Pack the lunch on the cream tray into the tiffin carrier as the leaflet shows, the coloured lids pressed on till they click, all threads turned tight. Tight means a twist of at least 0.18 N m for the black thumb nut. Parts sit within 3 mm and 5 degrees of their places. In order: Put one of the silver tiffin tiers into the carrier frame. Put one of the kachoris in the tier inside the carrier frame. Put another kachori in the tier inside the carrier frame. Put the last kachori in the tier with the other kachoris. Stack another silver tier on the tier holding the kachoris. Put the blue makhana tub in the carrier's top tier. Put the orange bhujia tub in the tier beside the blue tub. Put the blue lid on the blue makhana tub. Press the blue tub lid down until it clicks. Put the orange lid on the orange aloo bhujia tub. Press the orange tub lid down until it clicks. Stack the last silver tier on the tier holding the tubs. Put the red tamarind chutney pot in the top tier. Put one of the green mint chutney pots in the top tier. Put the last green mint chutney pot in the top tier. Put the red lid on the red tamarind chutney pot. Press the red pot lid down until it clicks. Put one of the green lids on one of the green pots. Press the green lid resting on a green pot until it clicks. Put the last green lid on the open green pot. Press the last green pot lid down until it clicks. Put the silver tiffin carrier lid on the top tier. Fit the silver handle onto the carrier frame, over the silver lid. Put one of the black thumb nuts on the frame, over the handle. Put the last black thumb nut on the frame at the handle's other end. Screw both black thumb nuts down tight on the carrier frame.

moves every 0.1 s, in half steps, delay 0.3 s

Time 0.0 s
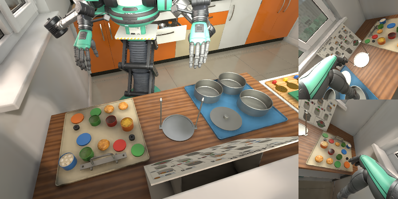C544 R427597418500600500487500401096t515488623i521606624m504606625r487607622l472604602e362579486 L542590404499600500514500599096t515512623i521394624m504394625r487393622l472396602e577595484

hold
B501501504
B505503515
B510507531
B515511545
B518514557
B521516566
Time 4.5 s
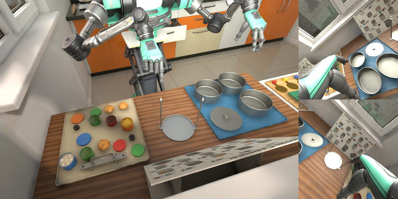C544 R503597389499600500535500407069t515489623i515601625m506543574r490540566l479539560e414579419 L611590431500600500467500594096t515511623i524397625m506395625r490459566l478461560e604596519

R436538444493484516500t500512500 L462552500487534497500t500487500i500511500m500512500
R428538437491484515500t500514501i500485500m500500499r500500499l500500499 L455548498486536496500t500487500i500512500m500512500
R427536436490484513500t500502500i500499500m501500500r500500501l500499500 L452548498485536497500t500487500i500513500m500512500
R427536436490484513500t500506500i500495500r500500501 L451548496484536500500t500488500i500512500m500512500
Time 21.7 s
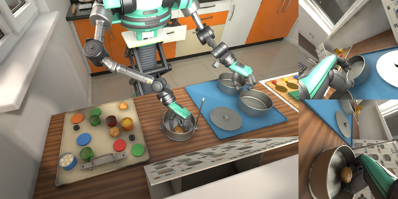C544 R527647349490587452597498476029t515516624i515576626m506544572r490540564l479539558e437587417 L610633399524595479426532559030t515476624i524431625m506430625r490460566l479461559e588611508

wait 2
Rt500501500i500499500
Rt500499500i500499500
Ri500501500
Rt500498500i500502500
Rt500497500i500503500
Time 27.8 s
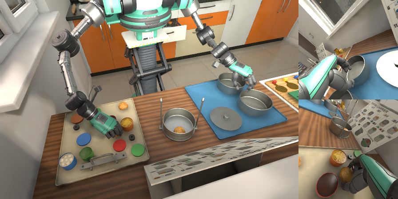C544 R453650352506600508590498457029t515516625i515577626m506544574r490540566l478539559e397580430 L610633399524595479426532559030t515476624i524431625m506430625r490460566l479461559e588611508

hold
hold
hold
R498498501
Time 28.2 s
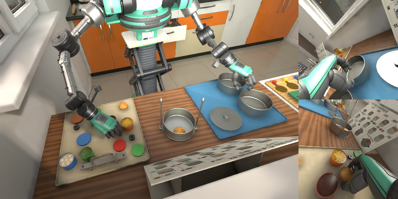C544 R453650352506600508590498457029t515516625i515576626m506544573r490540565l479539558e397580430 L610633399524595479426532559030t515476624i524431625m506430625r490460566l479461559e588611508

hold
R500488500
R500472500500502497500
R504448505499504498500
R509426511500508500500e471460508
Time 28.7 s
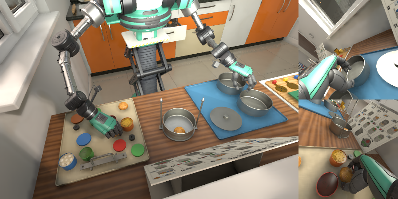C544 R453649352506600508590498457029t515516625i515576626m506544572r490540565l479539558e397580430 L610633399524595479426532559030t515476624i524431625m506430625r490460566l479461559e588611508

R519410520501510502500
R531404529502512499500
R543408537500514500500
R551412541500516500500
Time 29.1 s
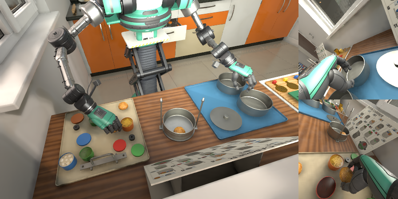C544 R454637353507600507588498453029t515516625i515576626m506544572r490540565l479539558e391572432 L610633399524595479426532559030t515476624i524431625m506430625r490460566l479461559e588611508

R561418543502516499500
R568426542502516499500
R576434539500518500500
R586440536500520500500
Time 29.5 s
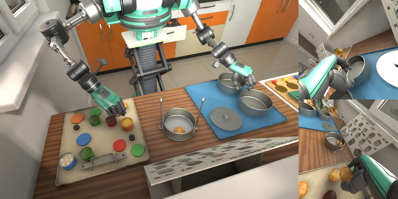C544 R464618361507600506583497444029t515516625i515576626m506544572r490540565l479539558e387566435 L610633399524595479426532559030t515476624i524431625m506430625r490460566l479461559e588611508

R594452529502520499500
R600464522502520499500e555516450
R605480512502520499500e571520445
R609496504500520500500e584524445
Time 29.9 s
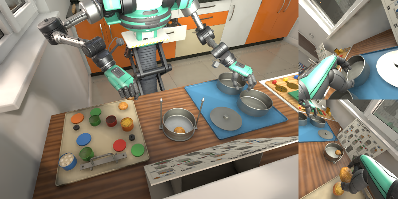C544 R481605369508600505575497433029t515516625i515576626m506544572r490540565l479539558e391566430 L610633399524595479426532559030t515476624i524431625m506430625r490460566l479461559e588611508

R607516495500520500500
R602532486500520500500
R594550480500518500500
R586562476499516498500
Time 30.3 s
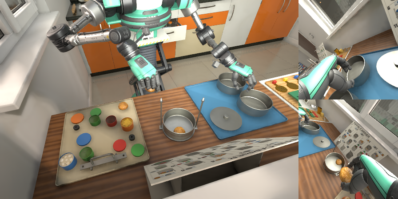C544 R503602372509599505564498423029t515516625i516576626m506544572r490540565l479539558e408571419 L610633399524595479426532559030t515476624i524431625m506430625r490460566l479461559e588611508

R573574476499514498500
R563580477499514498500
R550580480500512500500
R537572482500508500500e545520502
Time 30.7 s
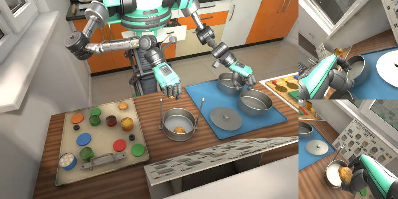C544 R523613367510599504554498416029t515516625i516576626m506544572r490540564l479539558e427578414 L610633399524595479426532559030t515476624i524431625m506430625r490460566l479461559e588611508

R525558487
R515540490497504500500
R507524496
R502510499
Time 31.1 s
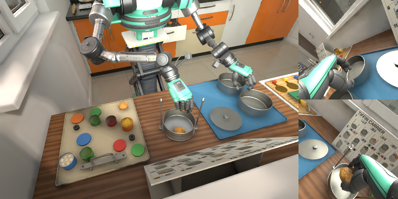C544 R533628363509599504548499412029t515516625i516576626m506544572r490540564l479539558e438583415 L610633399524595479426532559030t515476624i524431625m506430625r490460566l479461559e588611508

hold
L500500500
hold
R499508498
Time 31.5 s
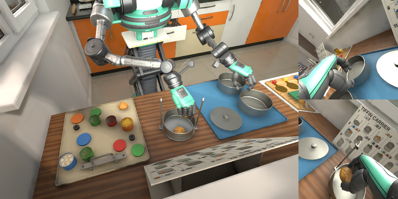C544 R535633362510600502547498412029t515516625i516576626m506544572r490540564l479539558e439584415 L610633399524595479426532559030t515476624i524431625m506430625r490460566l479461559e588611508

R499522496
R500538497
R499550498
R500552500
R501544502
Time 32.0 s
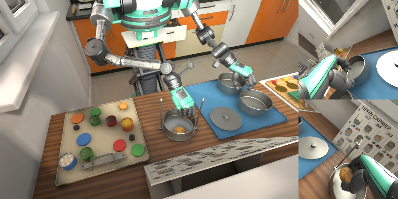C544 R534636362510600502547498412029t515516625i516576626m506544572r490540564l479539558e440586416 L610633399524595479426532559030t515476624i524431625m506430625r490460566l479461559e588611508

R500534503
R498526501
R499516498
R500506500
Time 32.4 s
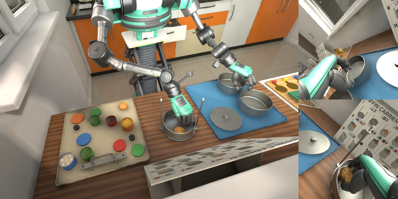C544 R535646362510600503547498412029t515516625i516576626m506544572r490540564l479539558e441589418 L610633399524595479426532559030t515476624i524431625m506430625r490460566l479461559e588611508

hold
hold
hold
hold
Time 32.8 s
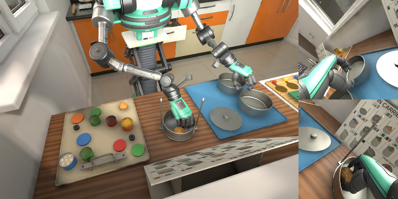C544 R534649362510600502547498412029t515516625i516576626m506544572r490540564l479539558e442590418 L610633399524595479426532559030t515476624i524431625m506430625r490460566l479461559e588611508

Ri499499500
Rt500501500i500499500
Rt500499500i500501500
Rt500498500i501501500
Rt500497500i500502500
Rt500497500i500503500
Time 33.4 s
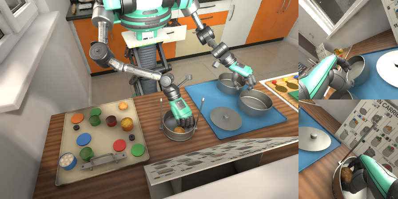C544 R534649362510600502547498412030t515515625i515576626m506544572r490540564l479539558e441590418 L610633399524595479426532559030t515476624i524431625m506430625r490460566l479461559e588611508

Rt500498500i500503500
Rt500500499m500500501r500500501l500500501
R500496500t500501500
R500480500
R497460503500502500500m500500501r500500501e491482489
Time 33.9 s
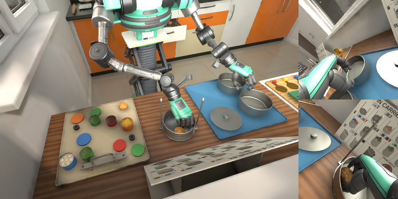C544 R534649362510600502547498412034t515512625i516580626m506544573r490540565l479539558e441590418 L610633399524595479426532559030t515476624i524431625m506430625r490460566l479461559e588611508

R487438513499512506500
R475424526496522511500
R459426544494528515500
R440440556494530518500
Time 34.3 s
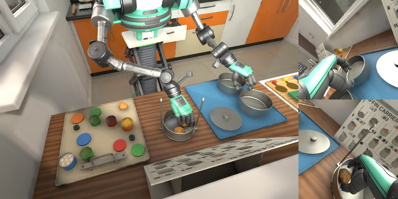C544 R533641363508600502544498410033t515513625i516580626m506543574r490540566l479539559e440587417 L610633399524595479426532559030t515476624i524431625m506430625r490460566l479461559e588611508

R428456564497530518500
R422468566497530518500e464490501
R417478565498530520500
R414484562500530518500
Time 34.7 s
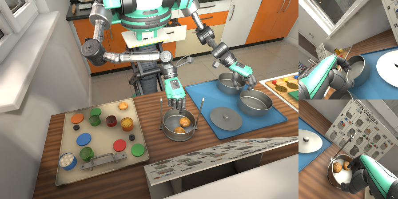C544 R522628373497600497524498403033t515513625i516580626m506543574r490540566l479539559e433585416 L610633399524595479426532559030t515476624i524431625m506430625r490460566l479461559e588611508

R410490558501528517500
R407496553501528517500
R403504546502528519500
R401510540502528519500e456496515
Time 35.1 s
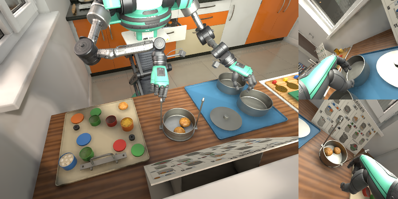C544 R503625386485599497504497400033t515513625i516580626m506543574r490540566l479539559e424584418 L610633399524595479426532559030t515476624i524431625m506430625r490460566l479461559e588611508

R399516528504528517500e449482513
R397524517505528516500e445468511
R400532504505526516500e447470515
R410538494504522515500e454482520
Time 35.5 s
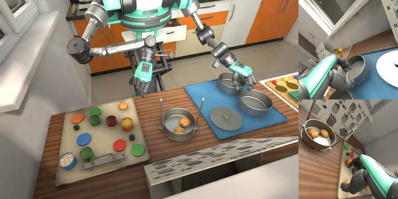C544 R482626394474596502484498401033t515513625i516580626m506543574r490540566l479539559e414583421 L610633399524595479426532559030t515476624i524431625m506430625r490460566l479461559e588611508

R427542487504518512500
R446540485504514507500
R468534490502508506500
R485526494501504504500
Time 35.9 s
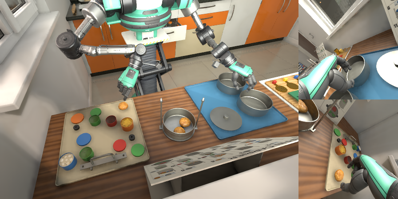C544 R463634394465593510468498405033t515513625i516580626m506543574r490540566l479539559e404579425 L610633399524595479426532559030t515476624i524431625m506430625r490460566l479461559e588611508

R496514498
R500504500500502500500
hold
hold
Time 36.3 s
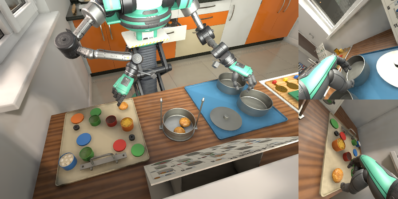C544 R458639392463592512464498407033t515513625i516580626m506543574r490540566l479539559e403580426 L610633399524595479426532559030t515476624i524431625m506430625r490460566l479461559e588611508

R501514502t500497500i500503500
R501528502t500496500
R501536502
R501536502
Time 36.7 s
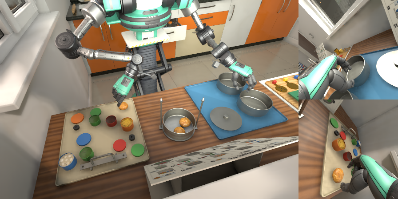C544 R459640392463592513464498407034t515513625i516581626m506543574r490540566l479539559e403580426 L610633399524595479426532559030t515476624i524431625m506430625r490460566l479461559e588611508

R498532501
R498524501
R500514500
hold
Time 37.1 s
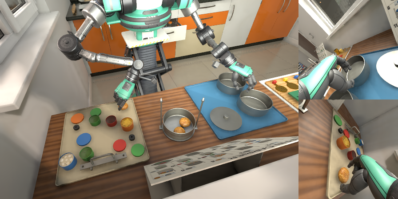C544 R459648392463592513464498407038t515510625i516583626m506543574r490540566l479539559e404583427 L610633399524595479426532559030t515476624i524431625m506430625r490460566l479461559e588611508

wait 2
Rt500505500i500497500
R498498501
Rt500505500i500496500
Rt500504500i500495500
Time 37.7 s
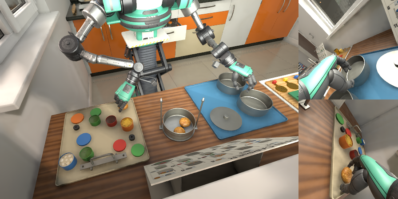C544 R459650392463592513464498407038t515510625i516583626m506543574r490540566l479539559e405584427 L610633399524595479426532559030t515476624i524431625m506430625r490460566l479461559e588611508

Rt500504500i500495500
Ri500494500
Rt500500499i500498499
Rm500500499r500500499l500500499
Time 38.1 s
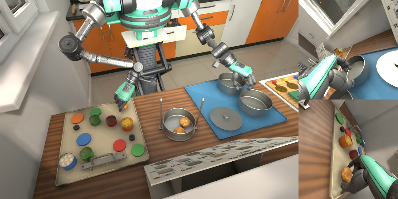C544 R459650393463592513464498407030t515516625i516577626m506543574r490540566l479539559e405584427 L610633399524595479426532559030t515476624i524431625m506430625r490460566l479461559e588611508

hold
Rt500501500
Rt500502500m500500499r500500499
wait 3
R500498500
